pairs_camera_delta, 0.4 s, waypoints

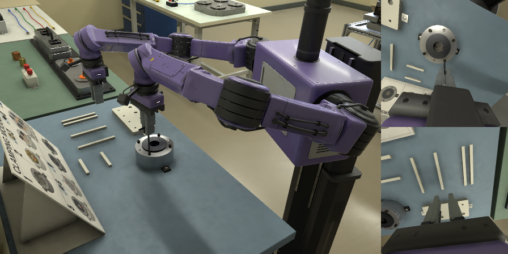R -326 -101 1194, -2 84 54, -55 -46 70, 22. L -123 6 994, -3 85 53, 69 40 -60, 4. Base. Camera 680, 2 -85 -53

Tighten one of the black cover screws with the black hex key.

R: position x=+0 y=+0 z=+0 | L: position x=+0 y=+0 z=+0 rotation rx=+0.5 ry=-18.2 rz=-11.5 grip=-4
